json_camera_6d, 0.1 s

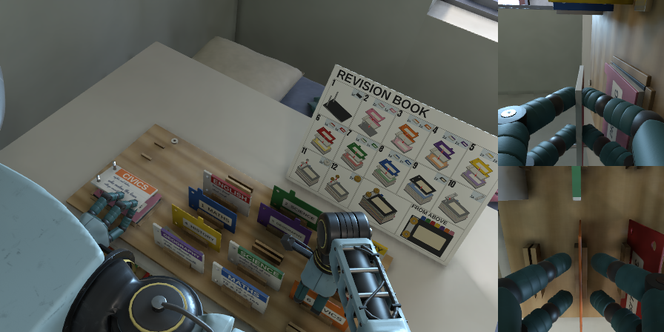R 124 244 882, -9 64 77, 54 -61 58, 15, tips 19 -15 131, 19 16 131, -19 16 131, -19 -15 131. L -265 81 994, 51 -56 65, -14 70 70, 0, tips 19 6 130, 19 -9 131, -19 -8 131, -19 6 131. Base. Camera 897, 9 -64 -77
{"right": {"position": [0.124, 0.244, 0.882], "rotation": [-0.837, -0.466, 0.286, 0.539, -0.614, 0.576], "gripper": 0.015, "thumb": [0.019, -0.015, 0.131], "index": [0.019, 0.016, 0.131], "middle": [-0.019, 0.016, 0.131], "ring": [-0.019, -0.015, 0.131]}, "left": {"position": [-0.265, 0.081, 0.994], "rotation": [0.847, 0.453, -0.278, -0.142, 0.696, 0.704], "gripper": 0.000, "thumb": [0.019, 0.006, 0.130], "index": [0.019, -0.009, 0.131], "middle": [-0.019, -0.008, 0.131], "ring": [-0.019, 0.006, 0.131]}, "base": [0.000, 0.000, 0.000]}

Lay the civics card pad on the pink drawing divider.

{"right": {"position": [0.124, 0.244, 0.882], "rotation": [-0.837, -0.467, 0.286, 0.539, -0.614, 0.577], "gripper": 0.007, "thumb": [0.019, -0.011, 0.131], "index": [0.019, 0.012, 0.131], "middle": [-0.019, 0.012, 0.131], "ring": [-0.019, -0.011, 0.131]}, "left": {"position": [-0.263, 0.079, 0.989], "rotation": [0.847, 0.452, -0.278, -0.141, 0.696, 0.704], "gripper": 0.000, "thumb": [0.019, 0.007, 0.130], "index": [0.019, -0.010, 0.131], "middle": [-0.019, -0.009, 0.131], "ring": [-0.019, 0.007, 0.131]}, "base": [0.000, 0.000, 0.000]}
